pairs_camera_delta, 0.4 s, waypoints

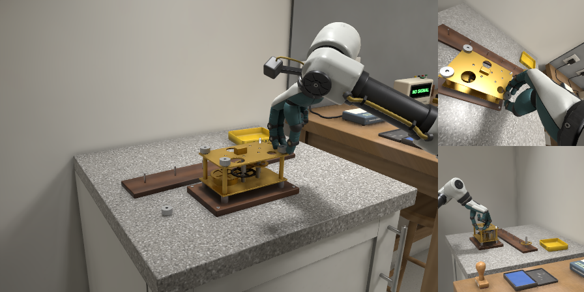R 132 -2 783, -2 94 33, -36 -31 88, 19, tips 14 30 124, 24 66 126, 6 64 125, -10 41 58, -22 40 52. Base. Camera 1227, 0 -95 -32

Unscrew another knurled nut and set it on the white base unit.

position x=-3 y=+1 z=-1 rotation rx=-0.4 ry=+43.3 rz=+14.4 grip=-10 thumb thumb_x=+2 thumb_y=+4 thumb_z=+1 index index_x=+0 index_y=-7 index_z=+0 middle middle_x=+0 middle_y=-5 middle_z=+0 ring ring_x=+0 ring_y=+0 ring_z=+8 little little_x=+1 little_y=-1 little_z=+7 | base forward=+0 left=+0 turn_left=+0.0
